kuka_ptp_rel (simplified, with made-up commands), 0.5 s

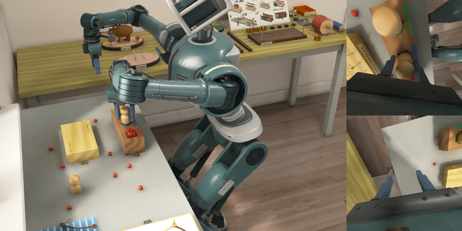R joints 113 77 -97 114 -79 101 -142, 375 -358 175, 0 1 -100, 0 100 1, 64. L joints 106 5 -102 107 102 -76 158, 326 -54 90, 0 0 -100, -86 50 0, 46. Torso joints 253. Base. Camera 588 1346 970, -26 -81 -53, -95 33 -2

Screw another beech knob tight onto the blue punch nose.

L: PTP_REL {A1 -0.03, A2 -0.02, A3 0.01, A4 -0.05, A5 0.04, A6 -0.08, A7 0.38}
L: GRIP(5.9)
